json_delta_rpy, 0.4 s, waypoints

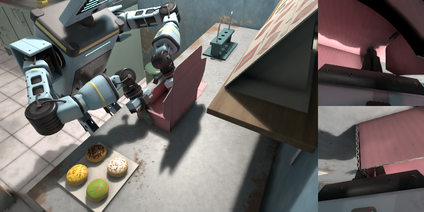R 575 -140 28, 57 -1 -82, 3 100 0, 19. L 616 85 18, 54 12 -83, -20 98 1, 3. Camera 940 -627 657, -41 61 -67, 85 53 -3

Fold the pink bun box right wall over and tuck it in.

{"right": {"position": {"x": -28.6, "y": -0.2, "z": -1.6}, "rotation": {"roll": 0.0, "pitch": 0.0, "yaw": -0.1}}, "left": {"position": {"x": -0.4, "y": 1.0, "z": -20.8}, "rotation": {"roll": 0.2, "pitch": 2.1, "yaw": -0.2}, "grip": 0.00}}
